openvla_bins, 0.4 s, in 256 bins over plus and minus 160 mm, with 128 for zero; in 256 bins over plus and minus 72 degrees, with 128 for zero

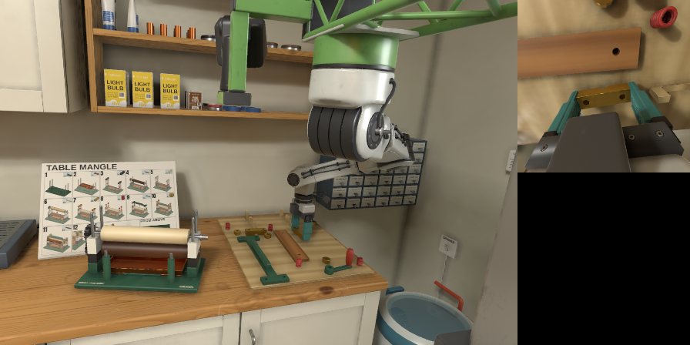R 157 225 1221, -6 97 23, -35 -24 91, 80. Base. Camera 1423, 6 -97 -23

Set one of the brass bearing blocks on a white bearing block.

99 98 106 128 130 128 188 128 128 128
